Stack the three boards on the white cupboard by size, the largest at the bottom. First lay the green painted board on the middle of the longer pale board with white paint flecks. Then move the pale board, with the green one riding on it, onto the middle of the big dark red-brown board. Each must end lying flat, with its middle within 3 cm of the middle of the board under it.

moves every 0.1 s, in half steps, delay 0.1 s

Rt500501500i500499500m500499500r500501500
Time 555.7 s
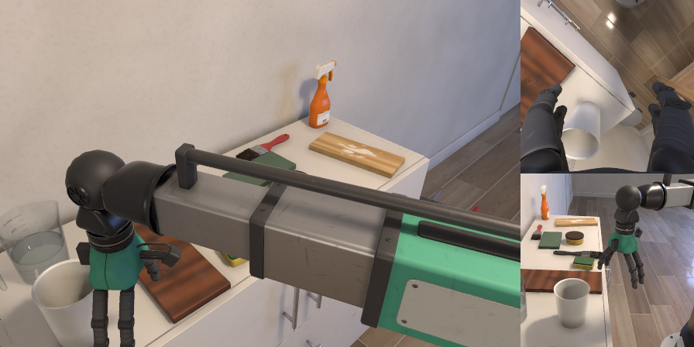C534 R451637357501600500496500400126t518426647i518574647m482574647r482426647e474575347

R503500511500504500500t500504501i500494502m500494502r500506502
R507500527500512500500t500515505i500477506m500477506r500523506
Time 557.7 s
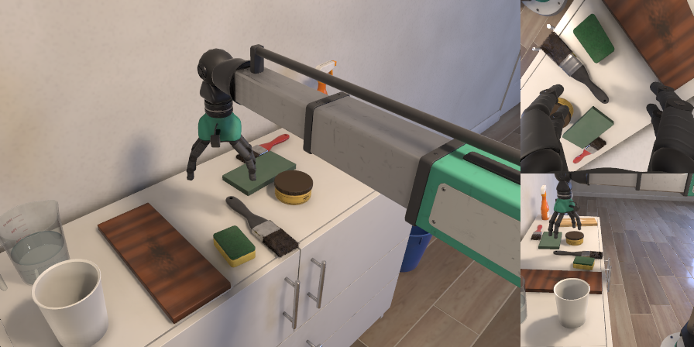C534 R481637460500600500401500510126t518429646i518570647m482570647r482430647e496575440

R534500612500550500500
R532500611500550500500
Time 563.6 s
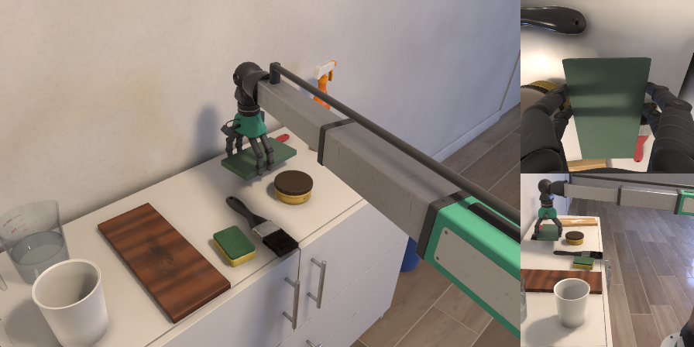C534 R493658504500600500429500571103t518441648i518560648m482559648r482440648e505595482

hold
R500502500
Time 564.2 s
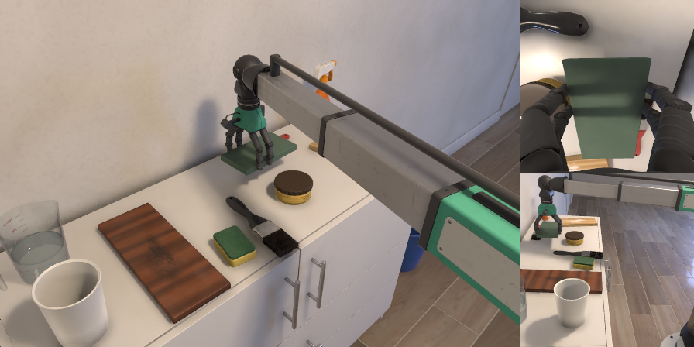C534 R493656504500600500429500571103t518441648i518560648m482559648r482440648e505595482

R556498528502530501500
R573500538502540501500
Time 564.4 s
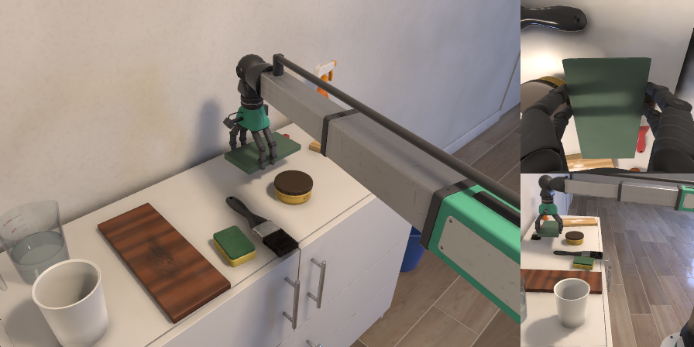C534 R497656506501600500434501575103t518441648i518560648m482559648r482440648e508595484

R589500545500546500500
R595500551500552500500
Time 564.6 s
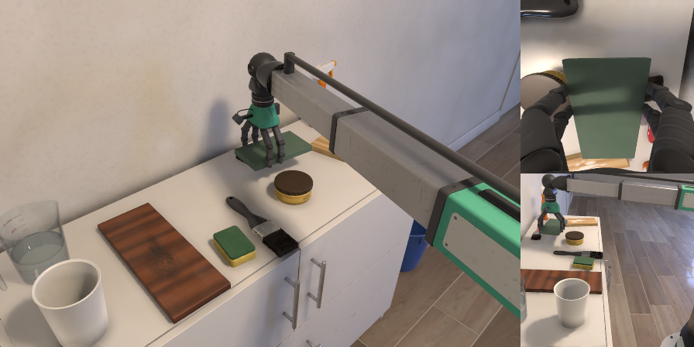C534 R505656510500600500446500584103t518441648i518560648m482559648r482440648e516594487

R600498551501554498500
R601498552501554498500
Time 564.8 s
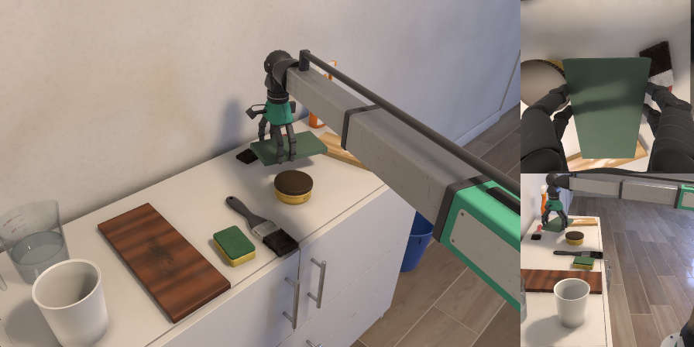C534 R515656515500600500464500593103t518441648i518560648m482559648r482440648e525595492

R600500551500552500500
R600500551500552500500
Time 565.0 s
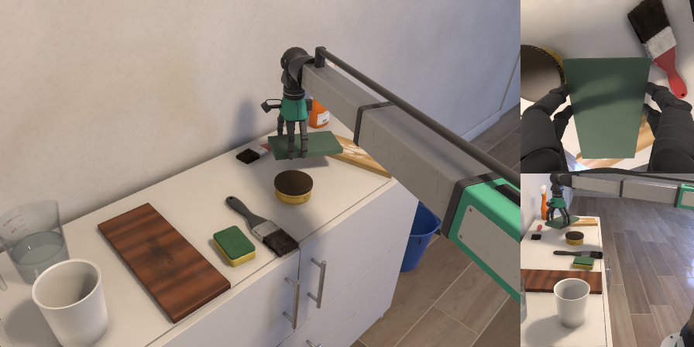C534 R527656521501600500484500599103t518441648i518560648m482559648r482440648e535594497

R600500551501554498500
R600500551501552498500
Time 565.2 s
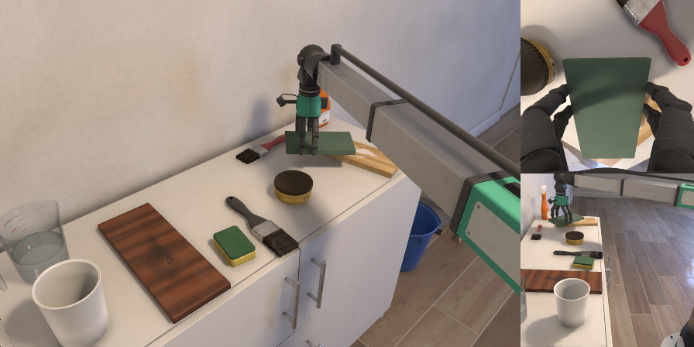C534 R538656527500600500504500600103t518441648i518560648m482559648r482440648e545595503

R595500548501550498500
R587500546501546498500
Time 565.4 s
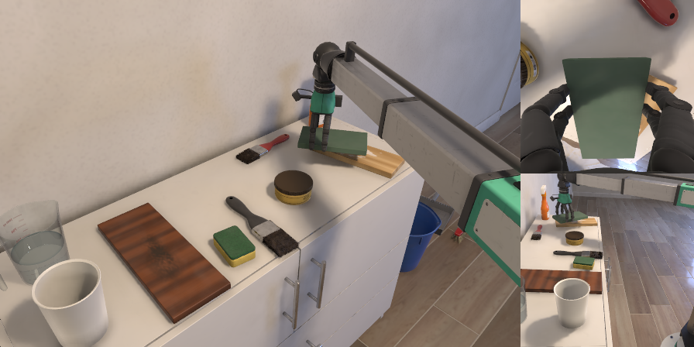C534 R549656532500600500525500597103t518441648i518560648m482559648r482440648e555595508

R573500538500540500500
R559500530500532500500
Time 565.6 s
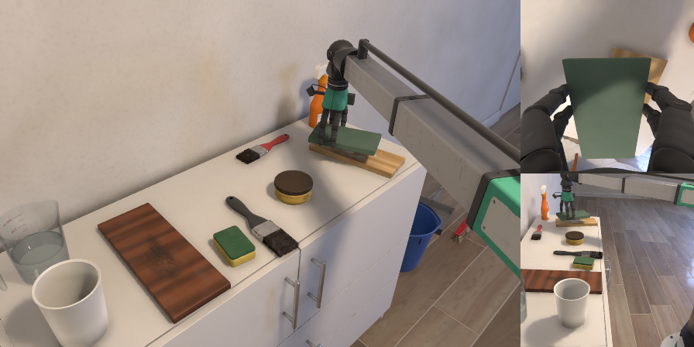C534 R558656538501600500542499591103t518441648i518560648m482559648r482440648e563595513

R542500520501522498500
R522500513501512498500
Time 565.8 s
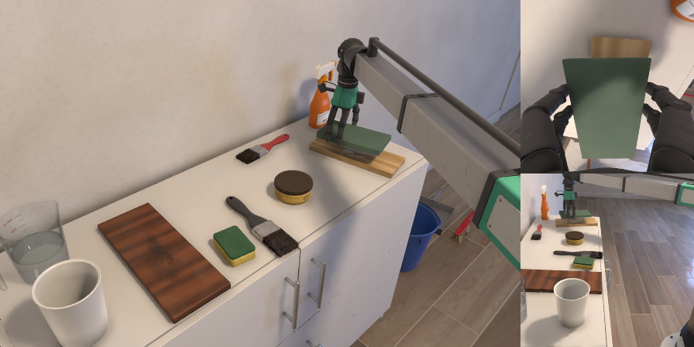C534 R565656541500600500553500585103t518441648i518560648m482559648r482440648e570595516

R510500506
hold
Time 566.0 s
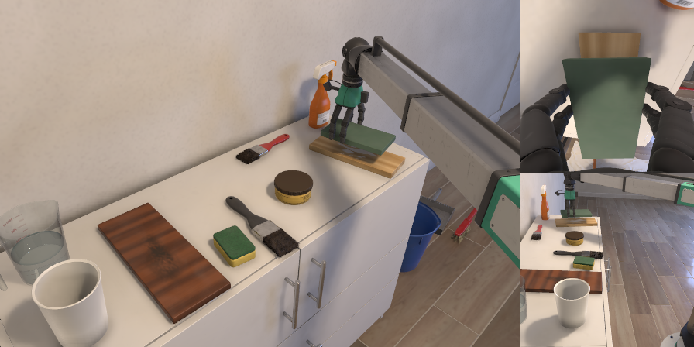C534 R568656543501600500558499581103t518441648i518560648m482559648r482440648e572595518

hold
R500500500
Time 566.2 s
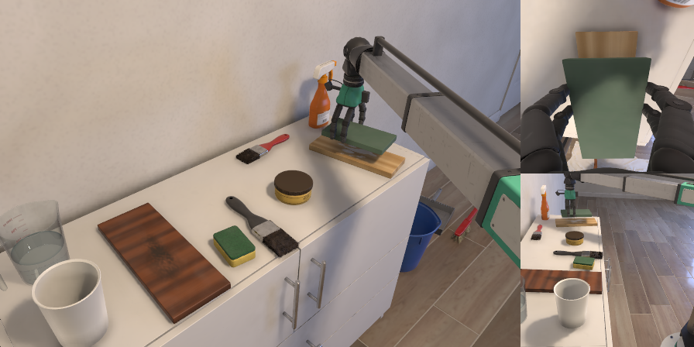C534 R568656543501600501558499581103t518441648i518560648m482559648r482440648e572595518

hold
R500500500500502500500
R501504498
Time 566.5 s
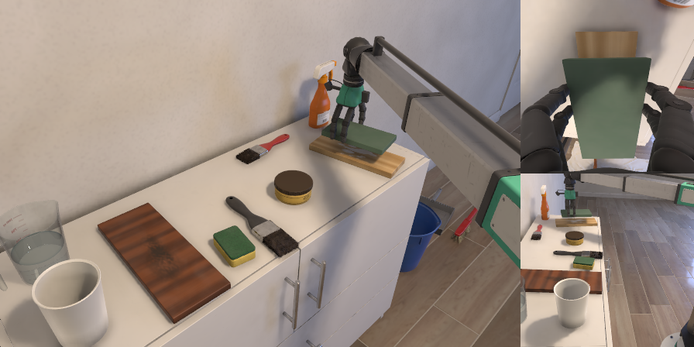C534 R568656543501600501558499581103t518441648i518560648m482559648r482440648e572595518

R501518498e502518501
R500534500e501534503
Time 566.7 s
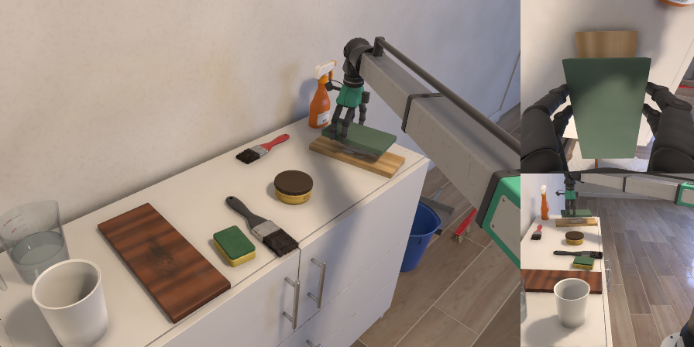C534 R569657543501600501559499581103t518441648i518560648m482559648r482440648e572595518

R500546500e500542504
R500546500e501544503
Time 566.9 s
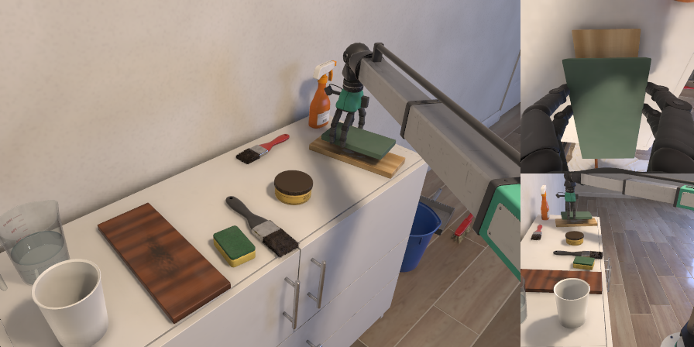C534 R569661543501600501559499581103t518441648i518560648m482559648r482440648e572598518

R500540500498500499500e501542503
R500526500e501526503
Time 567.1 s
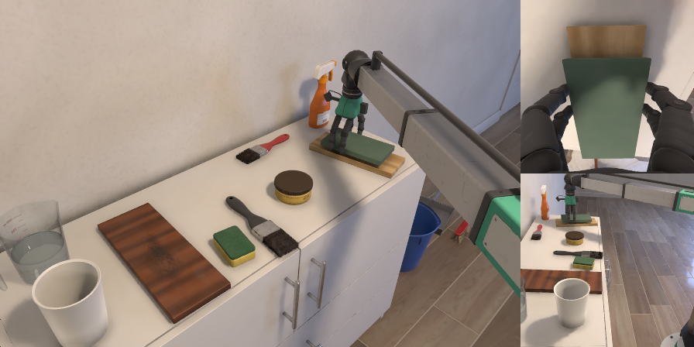C534 R569667543501600500559499581103t518441648i518560648m482559648r482440648e572606518

hold
hold
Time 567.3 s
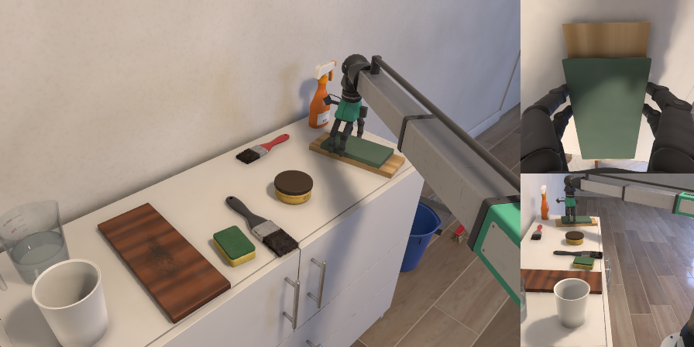C534 R569668543500600500559500581103t518441648i518560648m482559648r482440648e572607518

hold
hold
R499500502500500500500
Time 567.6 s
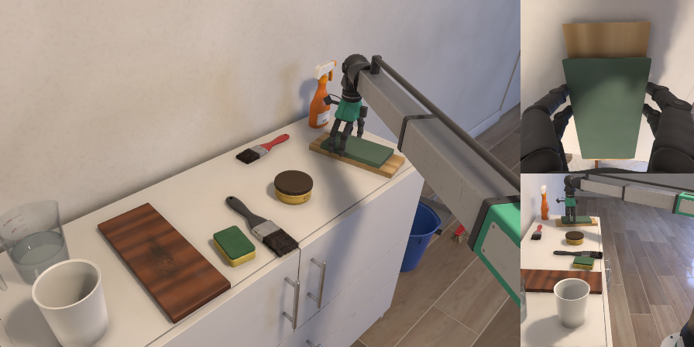C534 R569668543500600500559500581103t518441648i518560648m482559648r482440648e573607518

hold
hold
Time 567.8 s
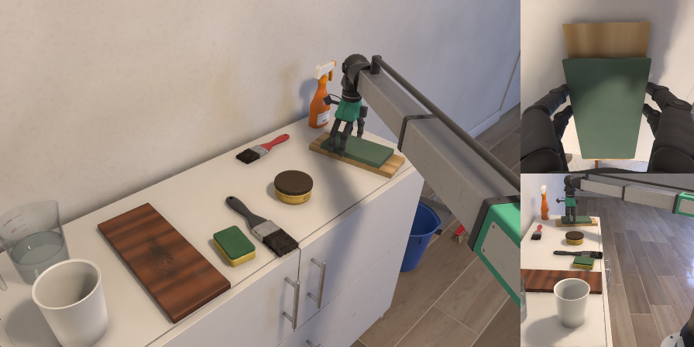C534 R569668543500600499559500581103t518441648i518560648m482559648r482440648e573607518

hold
R500500500
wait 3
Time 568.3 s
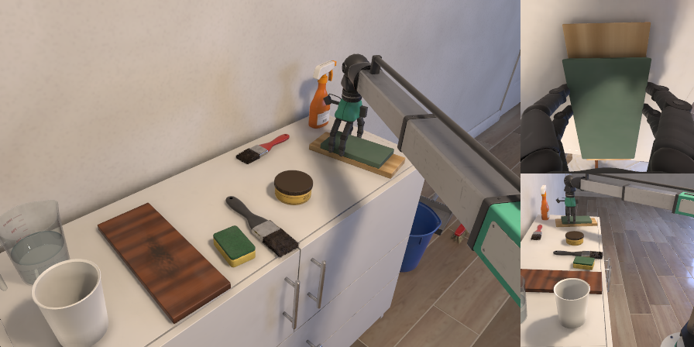C534 R569668543500600500559500581105t518440648i518561648m482560648r482439648e573607518

Rt500529501i500454497m500454497r500546497
Rt500510501i500484502m500484502r500516502
Rt500499500i500501500m500501500r500499500
Rt500498500i500502500m500502500r500498500
Rt500497500i500503500m500503500r500497500
Rt500497500i500503501m500503501r500497501
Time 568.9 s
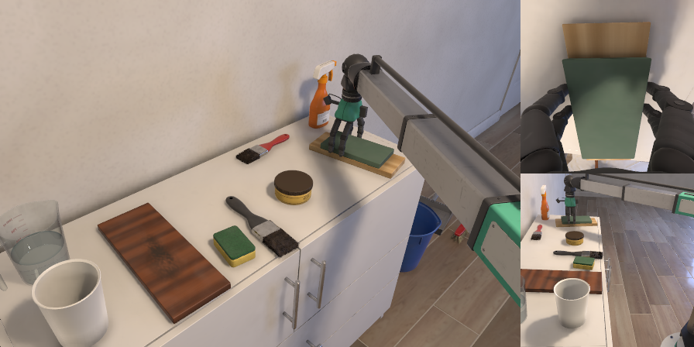C534 R569668543500600500559500581109t518438648i518563648m482562648r482438648e573607518

Rt500491499i500509500m500509500r500491500
Ri500506499m500506499r500494499
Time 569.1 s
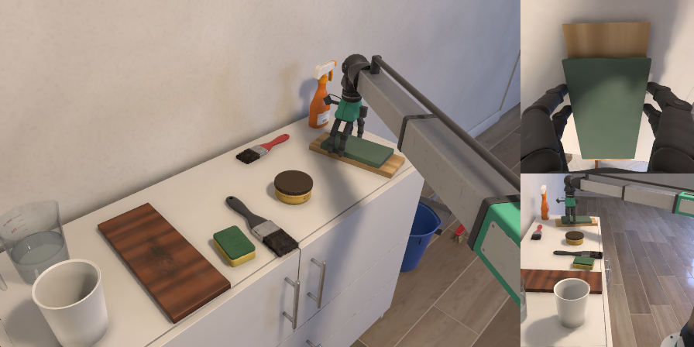C534 R569668543500600500559500581114t518435648i518565648m482565648r482435648e573607518

Rt500495499
Rm500501499r500499499
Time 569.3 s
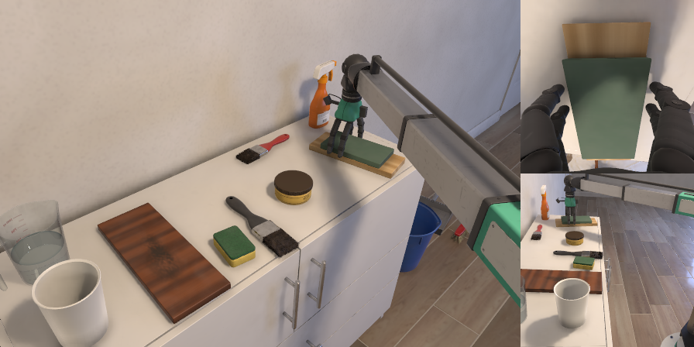C534 R569668543500600500559500581125t518429647i518570647m482570647r482430647e573607518

hold
Ri500501500
hold
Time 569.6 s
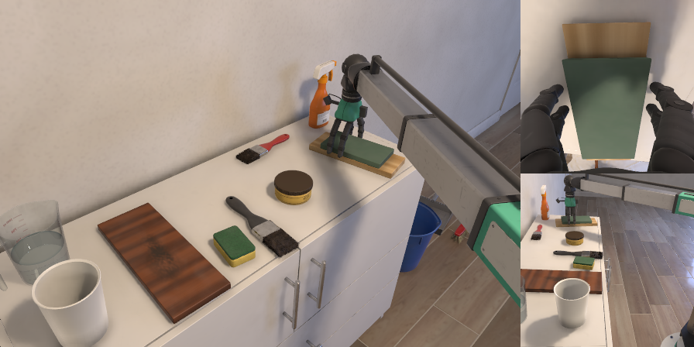C534 R569668543500600500559500581126t518429646i518570647m482570647r482430647e573607518

hold
R500504500
R500516500e502516501
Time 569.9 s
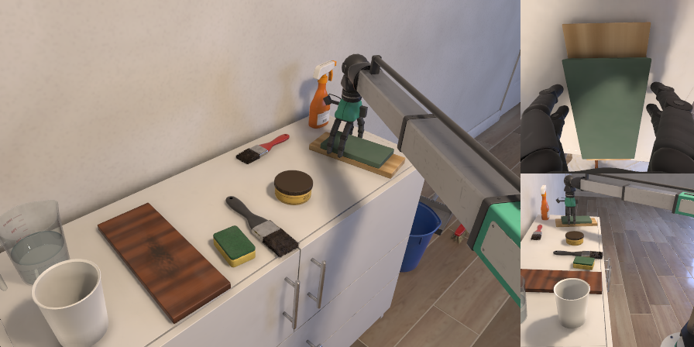C534 R569668543500600500559500581126t518429646i518571647m482570647r482429647e573607518

R500526500e502526501
R500526500e502526501
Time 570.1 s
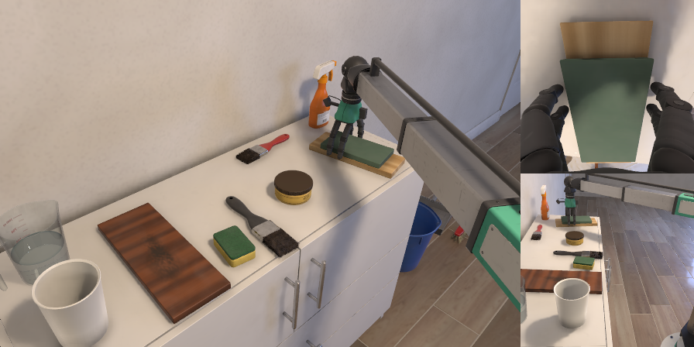C534 R569671543500600500559500581126t518429646i518571647m482570647r482429647e573610518

R500514500
hold
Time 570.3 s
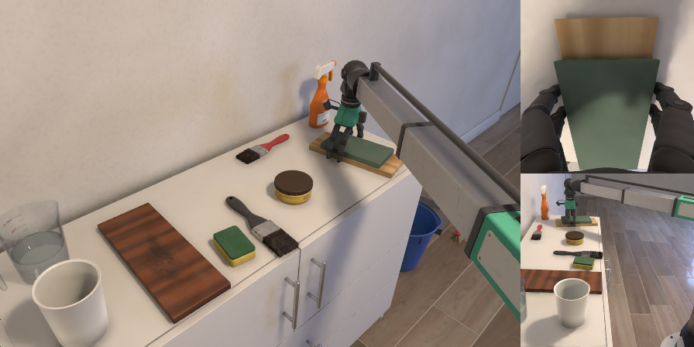C534 R569673543500600500559500581126t518429646i518571647m482570647r482429647e573611518

hold
Rt500504500i500497500m500497500r500503500
Rt500513500i500489500m500489500r500511500
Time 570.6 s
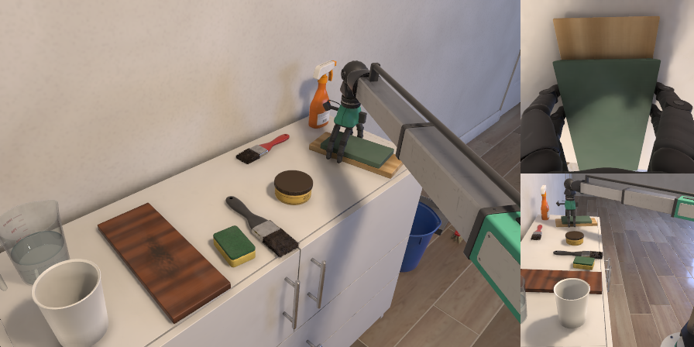C534 R569673543500600500559500581126t518429646i518571647m482570647r482430647e573611518

Ri500489500m500489500r500512500
Rt500509500i500490499m500490499r500510499
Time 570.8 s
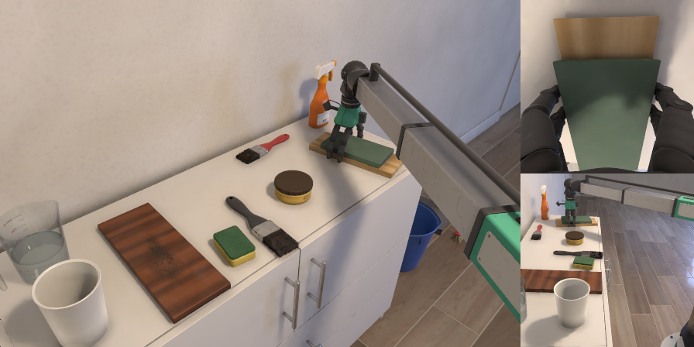C534 R569673543500600500559500581117t518434647i518567647m482566647r482434647e573611518

Rt500500501i500501500m500499500r500499500
Rt500509503i500480503m500479503r500520503
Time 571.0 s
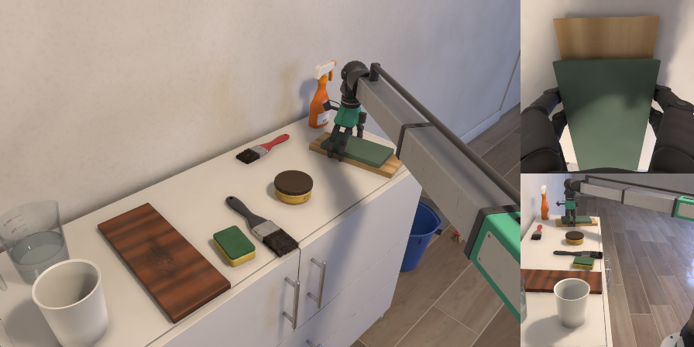C534 R569673543500600500559500581107t518439646i518562647m482562646r482439646e573611518

Rt500526502i500456499m500456499r500544499
Rt500540498i500437490m500437490r500562489
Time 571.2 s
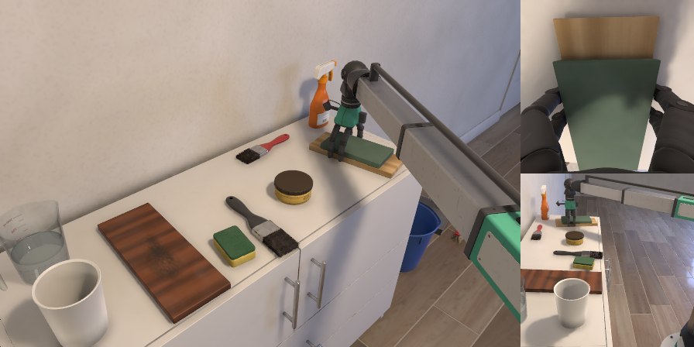C534 R569673543500600500559500581105t518440648i518561647m482560647r482440647e573611518

Ri500439490r500562489
hold
hold
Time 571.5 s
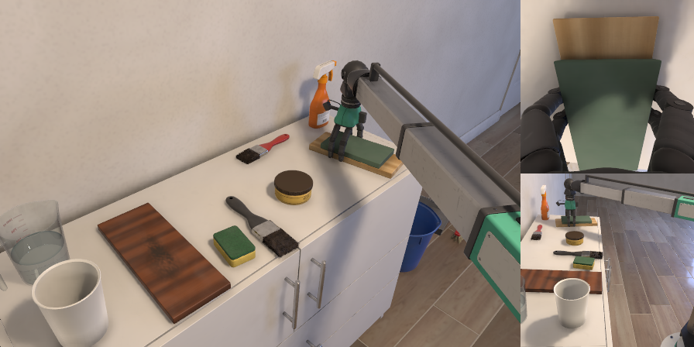C534 R569673543500600500559500581103t518441648i518560647m482560647r482441647e573611518

hold
R500500500
R500492500e500492500
R500476500e500476500
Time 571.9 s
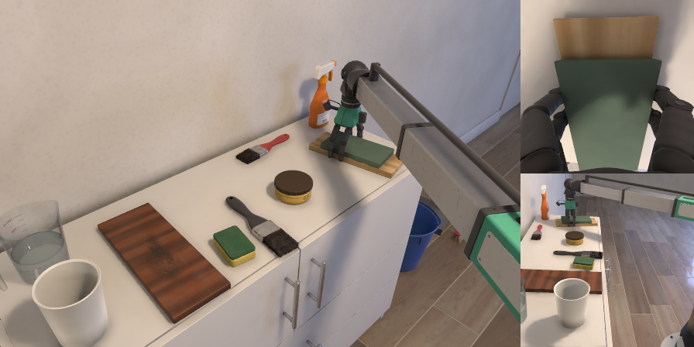C534 R569673543500600500559500581103t518441648i518560647m482560647r482441647e573611518

R500458500e500462500
R501442498e500456500
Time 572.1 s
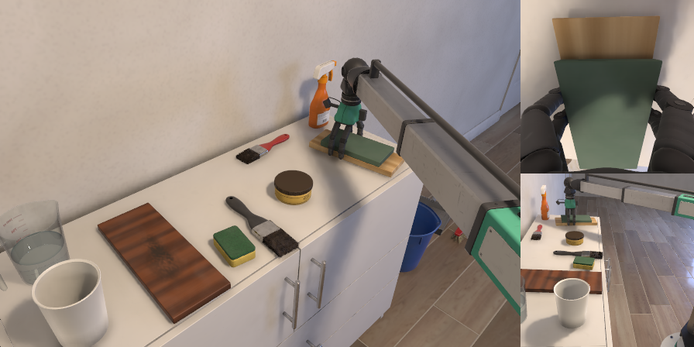C534 R568670543500600500559500581103t518441648i518560647m482560647r482441647e573609518

R500440500e499456502
R500438500e499456502
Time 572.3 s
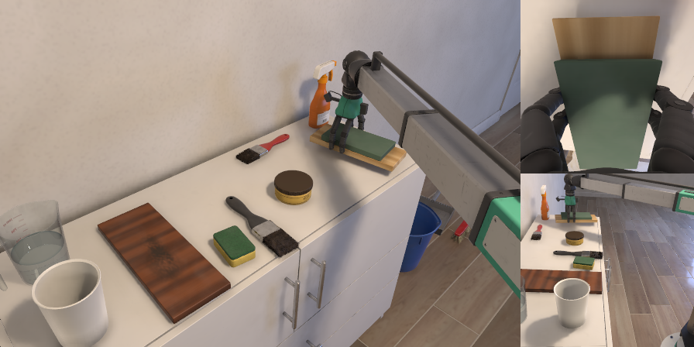C534 R569664543500600500559500581103t518441648i518560647m482560647r482441647e573604518

R500442500e499456502
R501456498e499460502
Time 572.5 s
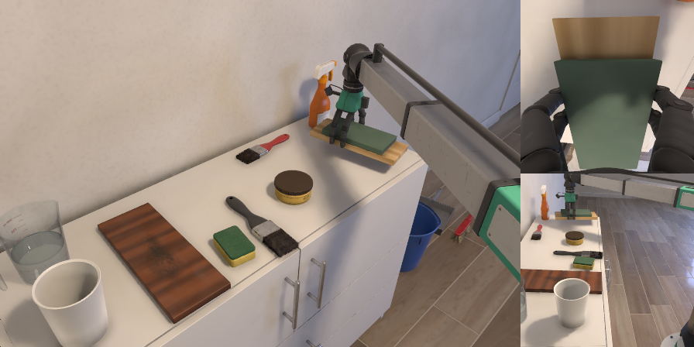C534 R569659543500600500559500581103t518441648i518560647m482560647r482441647e573599518

R501474498e499480502
Re499498502
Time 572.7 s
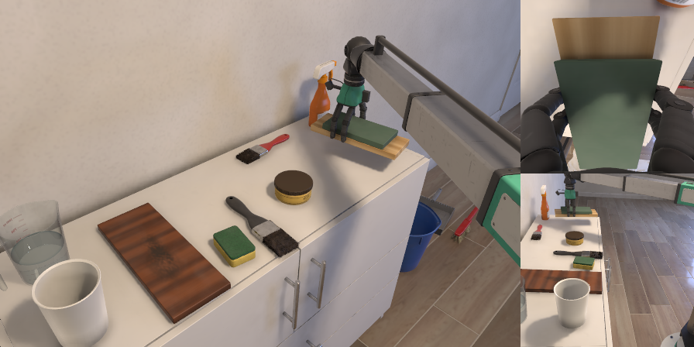C534 R569655543500600500559500581103t518441648i518560647m482560647r482441647e573594518

hold
hold
